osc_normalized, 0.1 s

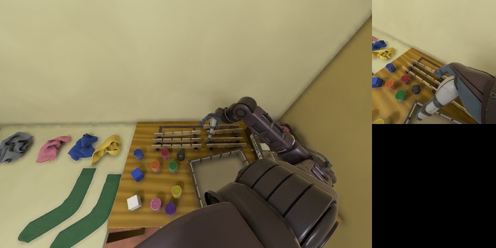R 355 -291 1126, -7 57 -82, 91 -29 -28, 81, tips 13 -11 103, 20 89 104, 5 90 105, -9 34 56, -18 33 51. Base. Camera 114 -43 1587, 54 -32 -78, -52 -85 0

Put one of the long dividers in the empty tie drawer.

[0.056, 0.105, -0.065, 0.039, 0.042, -0.009, -1.00, 0.000, 0.000, 0.000, 0.000, 0.000, 0.000, 0.000, 0.000, 0.000, 0.000, 0.000, 0.000, 0.000, 0.000, 0.000, 0.000, 0.000, 0.000]
